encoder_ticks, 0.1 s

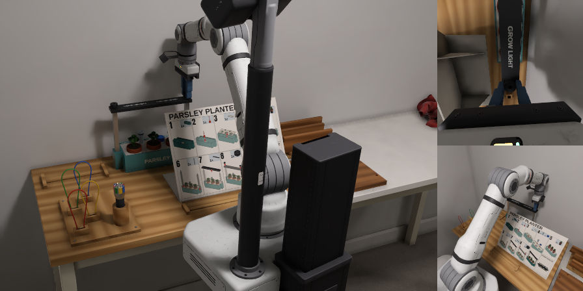R joints 11 37 72 0 70 -95, 685 -117 259, 1 0 -100, 100 -9 1, 25. Torso joints 554. Base. Camera -875 784 984, 74 -50 -46, -55 -84 3
2169,2471,2871,2047,2841,964,25,554,0,0,2048

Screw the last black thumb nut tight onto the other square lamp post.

2168,2472,2870,2046,2842,1042,18,554,0,0,2048
